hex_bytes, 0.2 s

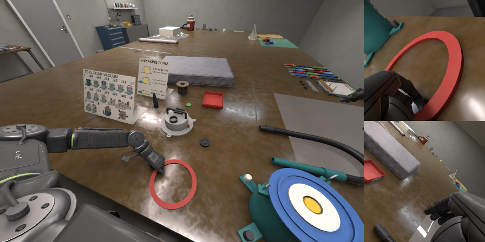R 491 216 266, 3 97 26, 13 -26 96, 81, tips 13 -10 103, 18 89 104, 3 90 105, -11 90 102, -24 88 86. L -118 572 260, 0 100 0, -87 0 49, 6, tips 15 -25 90, 16 -52 91, 5 -37 56, -8 -34 51, -18 -34 46. Base. Head 20 43. Camera 569, 0 68 73, 100 0 0

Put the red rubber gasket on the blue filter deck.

8008008008008008000008008008008008008008008008008008008008008008007FA8027E4800800800FFF80080080080280C7F88008007ED8018017ED7FD8007EE800800800800800
